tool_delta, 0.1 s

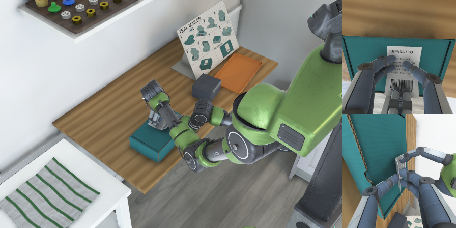R -2 1235 1159, -70 50 51, -40 -87 29, 0, tips 0 -7 145, 12 6 146, -12 6 146. L -59 1246 1191, -13 99 -1, 63 8 78, 15, tips 0 17 145, 12 -15 146, -12 -15 147. Base. Camera 2221, 0 71 70, 100 0 0

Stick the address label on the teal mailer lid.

R500500501t500506497i500494497m500494497 L498501515500500500500t500500500i500500500m500500500 B500500500
